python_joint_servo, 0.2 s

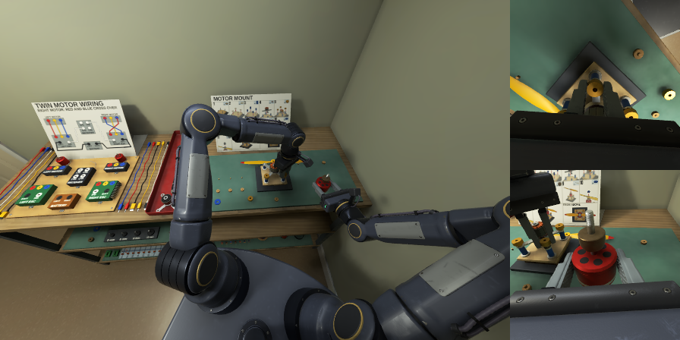R joints 19 42 11 130 -42 -53 -18, 504 -100 132, 78 57 -26, 59 -81 0, 57. L joints 4 55 37 83 -53 69 -68, 523 60 103, 0 0 -100, -88 47 0, 22. Torso joints 569. Base. Head 20 52. Camera 45 25 716, 58 21 -79, 35 -94 0
right.servo_j([0.338, 0.739, 0.186, 2.264, -0.730, -0.926, -0.310])
right.gripper.move(0.057)
left.servo_j([0.075, 0.955, 0.653, 1.456, -0.921, 1.207, -1.180])
left.gripper.move(0.022)
torso.move(0.569)
base.move(0.000, 0.000, 0.000)
head.move(0.352, 0.901)

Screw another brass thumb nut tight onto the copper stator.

right.servo_j([0.338, 0.735, 0.187, 2.266, -0.730, -0.925, -0.308])
right.gripper.move(0.047)
left.servo_j([0.124, 0.986, 0.741, 1.457, -0.991, 1.252, -1.655])
left.gripper.move(0.000)
torso.move(0.568)
head.move(0.350, 0.901)
